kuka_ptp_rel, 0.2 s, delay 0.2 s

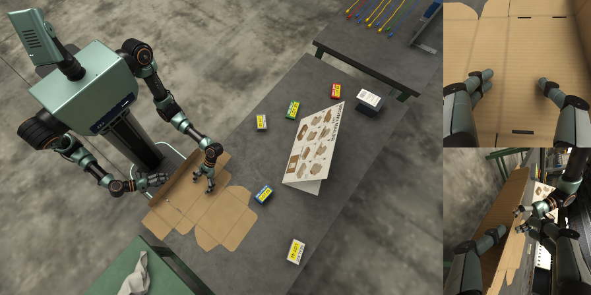R joints -30 0 110 72 -57 -89, 352 -52 894, 49 80 -35, 19 30 94, 38, tips 0 -28 145, 12 27 146, -12 27 146. L joints 13 -5 73 36 -82 -3, 499 49 822, 7 -65 -76, -100 -3 -7, 77, tips 0 45 146, 12 -47 147, -12 -51 147. Torso joints 805. Base. Camera 860 -93 2093, -30 28 -91, 76 64 -6

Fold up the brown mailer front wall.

R: PTP_REL {A1 5.36, A2 0.29, A3 -3.39, A4 -2.77, A5 -5.11, A6 1.13}
R: GRIP(31.7)
R: SET_thumb({thumb_x 0.0, thumb_y -0.8, thumb_z 1.1})
L: PTP_REL {A1 -0.07, A2 0.00, A3 0.13, A4 -0.02, A5 -0.05, A6 0.03}
L: GRIP(74.2)
L: SET_thumb({thumb_x 0.0, thumb_y 0.9, thumb_z 0.4})
L: SET_middle({middle_x 0.0, middle_y 1.7, middle_z -0.1})
